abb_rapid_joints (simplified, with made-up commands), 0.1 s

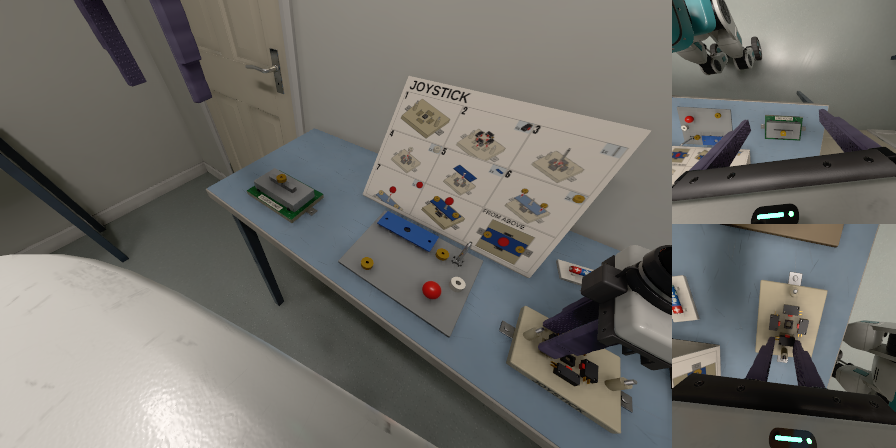R joints 90 55 -89 119 90 -91 -15, 394 -224 46, 0 0 -100, -98 20 0, 34. L joints 1 135 13 92 136 -100 11, 355 415 330, 0 0 -100, 0 100 0, 128. Torso joints 326. Base. Camera 140 36 443, 59 30 -75, 45 -89 0
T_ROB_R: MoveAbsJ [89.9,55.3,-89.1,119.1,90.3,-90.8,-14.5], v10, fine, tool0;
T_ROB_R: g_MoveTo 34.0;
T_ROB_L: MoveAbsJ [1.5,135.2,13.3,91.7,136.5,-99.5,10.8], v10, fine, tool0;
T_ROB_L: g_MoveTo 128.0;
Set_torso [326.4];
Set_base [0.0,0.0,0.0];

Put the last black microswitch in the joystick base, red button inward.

T_ROB_R: MoveAbsJ [89.7,55.2,-89.2,119.1,90.0,-90.5,-14.4], v30, fine, tool0;
T_ROB_R: g_MoveTo 20.1;
